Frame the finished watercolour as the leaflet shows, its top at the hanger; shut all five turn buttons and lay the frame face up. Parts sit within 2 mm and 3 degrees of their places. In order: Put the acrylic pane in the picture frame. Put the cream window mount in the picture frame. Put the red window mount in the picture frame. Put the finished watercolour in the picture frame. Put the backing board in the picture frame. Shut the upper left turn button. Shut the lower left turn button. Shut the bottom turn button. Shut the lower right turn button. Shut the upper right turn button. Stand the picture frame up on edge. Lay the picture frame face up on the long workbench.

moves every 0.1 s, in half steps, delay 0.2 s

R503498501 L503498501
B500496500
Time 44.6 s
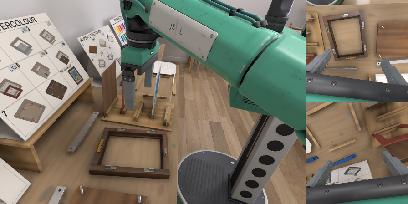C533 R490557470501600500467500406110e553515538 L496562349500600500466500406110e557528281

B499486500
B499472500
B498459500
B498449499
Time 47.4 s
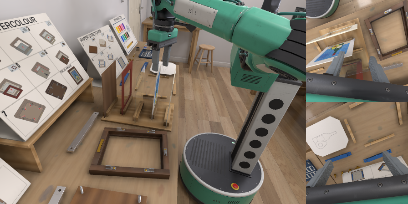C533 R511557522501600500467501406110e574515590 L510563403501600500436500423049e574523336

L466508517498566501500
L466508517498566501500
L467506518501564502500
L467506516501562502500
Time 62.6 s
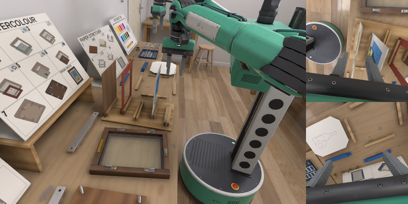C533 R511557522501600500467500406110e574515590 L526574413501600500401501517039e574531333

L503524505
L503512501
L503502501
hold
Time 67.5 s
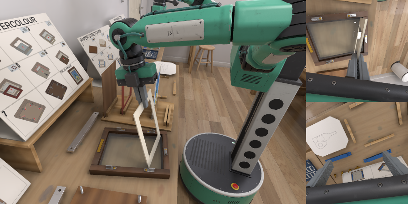C533 R511557522501600500467501406110e574515590 L499581366525597493593474475002e572511342

L522496491500474500500
L522498491500474500500
L518498496500484500500
L514498500500494500540
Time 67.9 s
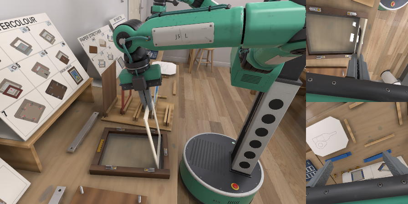C533 R511557522501600500467500406110e574515590 L502581363526597498596474493002e576511340

L508498502500500500540
L504498502500500500540
L503498501500500500535
hold
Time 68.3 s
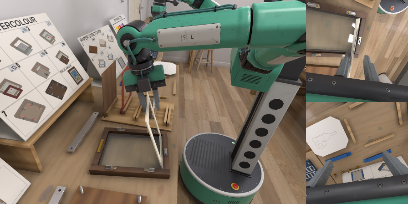C533 R511557522501600500467500406110e574515590 L504581363526597499597474498040e579511339

hold
L498500501
L477510500
L455522500503500501500e447516514
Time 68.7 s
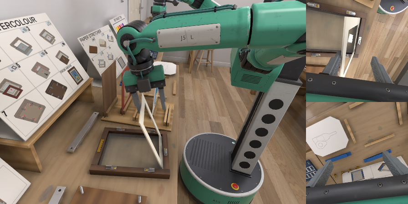C533 R511557522501600500467501406110e574515590 L504582363526597499597474498064e579511339

L439536500e434516522
L434548501
L436558500498500501500
L439566500
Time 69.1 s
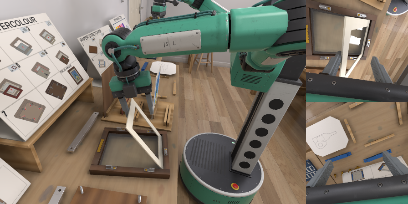C533 R511557522501600500467501406110e574515590 L493588363526597500596474498064e570514342

L446570500
L453572501
L465568501
L477562500
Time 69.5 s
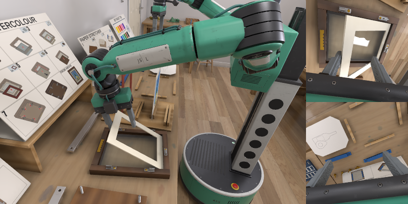C533 R511557522501600500467501406110e574515590 L480603363527596500596473498064e555518348

L486552500
L489540502
L492528503
L494518501
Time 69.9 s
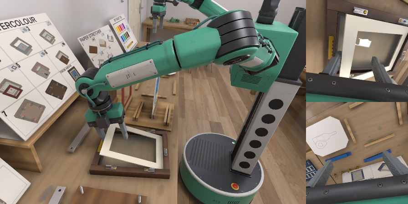C533 R511557522501600500467501406110e574515590 L474617363526597500596474498064e545525354

L493510500
L493504500
L491500501
L492498503
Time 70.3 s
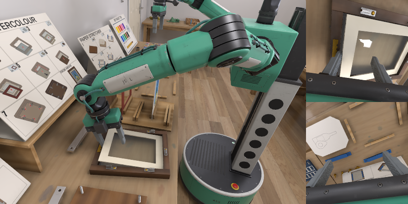C533 R511557522501600500467501406110e574515590 L472620363526597500597474498064e542526355

hold
hold
L503496501
hold
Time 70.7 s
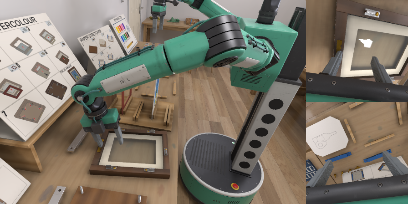C533 R511557522501600500467501406110e574515590 L471620364526597500597474498064e541527356

L503492501
L503470501
L503444501500502500497
L501432502501518502500
L502432503499536503496
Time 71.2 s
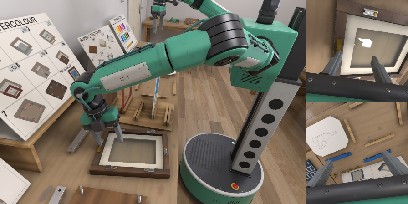C533 R511557522501600500467501406110e574515590 L471615363526597500597474497061e543524356

L505442504499552503500
L504450507502564503497e513476499
L505454511502570503500
L506454517503572505496
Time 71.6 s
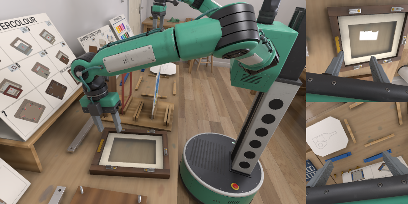C533 R511557522501600500467500406110e574515590 L471603364521597492590477463054e547519354

L509454522503570505500
L511452526505570504496
L512454530504568502500
L510454536504568502496
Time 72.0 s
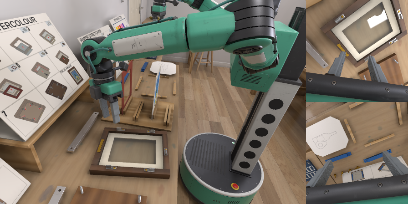C533 R511557522501600500467501406110e574515590 L472594367513598486565481426046e552517351

L511456540506570501500
L512456542507570500500
L513458544506568499500
L512458549504570500500
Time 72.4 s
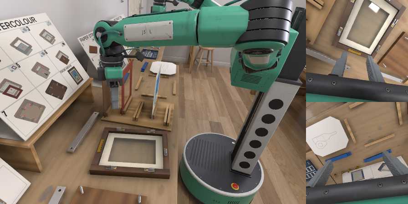C533 R511557522501600500467500406110e574515590 L474584376502599486513486402042e558516347

L512462554504570500500
L513464555506568499497
L513466558507568496500
L511466559505570497500
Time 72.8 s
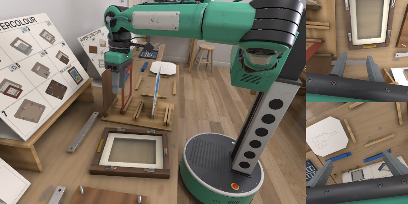C533 R511557522501600500467501406110e574515590 L476577385497599489469488406042e560515346

L507470561505570497500
L507474564505570497500
L507478564504568495500
L505480565504570495500
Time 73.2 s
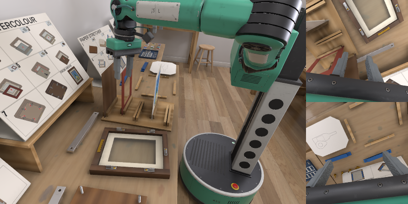C533 R511557522501600500467501406110e574515590 L478570400495600495422493438039e558513349

L502486567504570495500
L499490567502568496500
L496492559500560496500
L497496549500550496500
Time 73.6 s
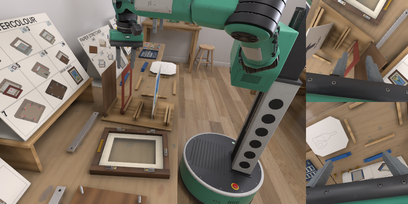C533 R511557522501600500467501406110e574515590 L478568414498600499401497486039e553509355

L499498536501538497500
L499498524502524499500
L501498513502512499500
hold
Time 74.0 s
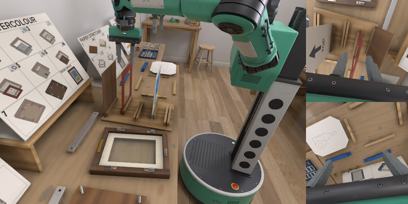C533 R511557522501600500467501406110e574515590 L477567421500600500401500513039e549508360

hold
hold
L502510522
L501524544498502501500
L500534554
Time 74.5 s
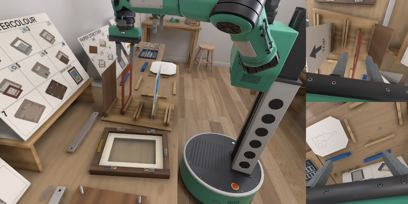C533 R511557522501600500467501406110e574515590 L477568423500600500401500516039e547507362

L501536551
L502540534501500502500
L503538517
L503526505
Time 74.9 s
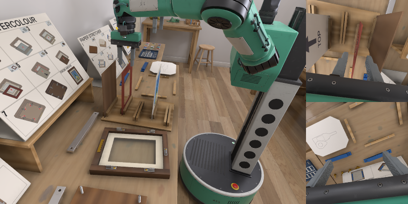C533 R511557522501600500467500406110e574515590 L477576433500600499402500517039e542507368

L504510502
L503502501
hold
hold
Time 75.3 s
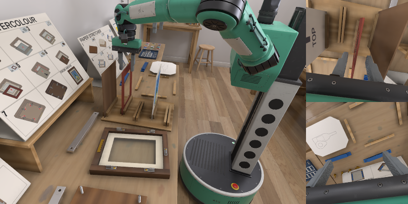C533 R511557522501600500467501406110e574515590 L477581434500600500402500517039e541508368

L503496501500500500461
hold
hold
hold
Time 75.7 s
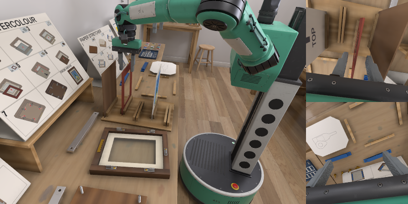C533 R511557522501600500467501406110e574515590 L477581434500600500402500517038e541508368

hold
hold
L504474502
L504452502500498500500
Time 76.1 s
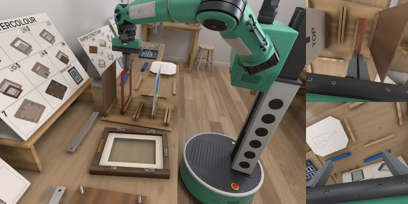C533 R511557522501600500467501406110e574515590 L477581434500600500402500517002e541508368

L503444501499484503500
L504452495500466504500
L511460484500446504500
L518468472499434506500
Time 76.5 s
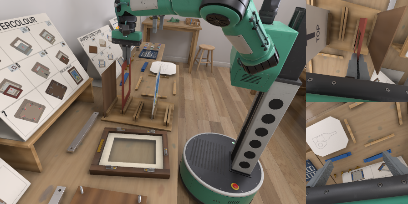C533 R511557522501600500467500406110e574515590 L477572434499600500400499509002e543505368

L525476461497428507500
L529482452497426507500
L529486444497426507500
L530490439496424505500
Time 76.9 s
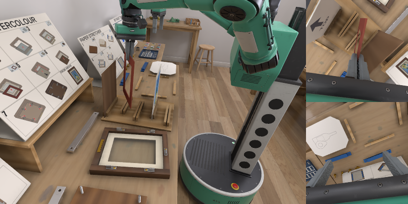C533 R511557522501600500467500406110e574515590 L481566427495600497408494462002e550501364

L533494435495426503500e535504469
L535496431495426503500e535506469
L534498429495426503500
L533500428492424503500
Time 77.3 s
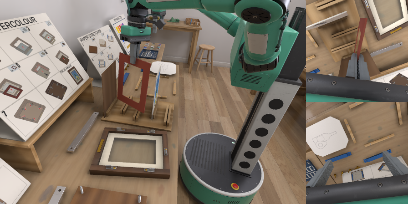C533 R511557522501600500467500406110e574515590 L487565412494599491448489415002e561501355

L531504429491426501500
L529506430493426500500
L527508429493426500500
L524508429492426498500
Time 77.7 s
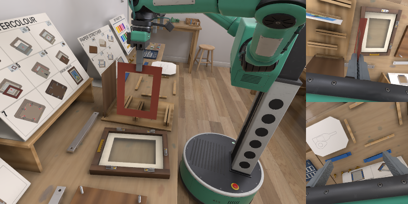C533 R511557522501600500467500406110e574515590 L493566398499599485493485401002e567501351

L519510432492426498500
L517512436493426497500
L512512440493426497500
L507514444492428495500e496492509
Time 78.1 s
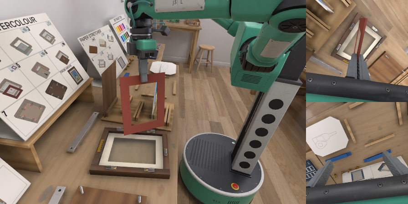C533 R511557522501600500467500406110e574515590 L497568383510598483546480413002e572502347

L501514452494434494500e489492512
L496512463495442496500e485498509
L495508473496458498500e485500507
L497504483499472498500e487500506
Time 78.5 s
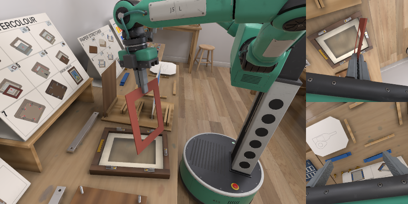C533 R511557522501600500467500406110e574515590 L497572371521597487582475448002e572502348

L500502493500486500500
hold
hold
hold
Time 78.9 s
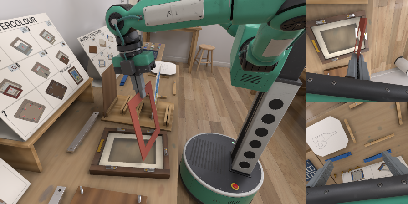C533 R511557522501600500467500406110e574515590 L496573368524597491590474464002e571502348

L507512500500496500500
L513526499500494500500
L516532495500490500500
L516526495500488500500
L516512495500482500500
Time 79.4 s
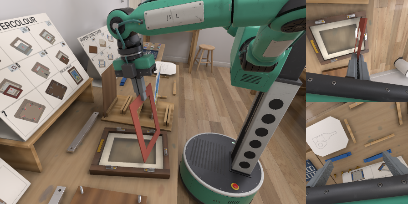C533 R511557522501600500467500406110e574515590 L497576368525597491590474466002e571503347

L518500491500478500500
L520496490500476500500
L521498492498476501500
L521498492500474500500
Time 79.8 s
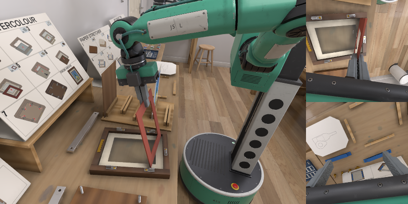C533 R511557522501600500467500406110e574515590 L499580366525597495594474478002e573504345

L521498492500476500500
L517498494500484500500
L513498499500494500540
L508498502500500500540
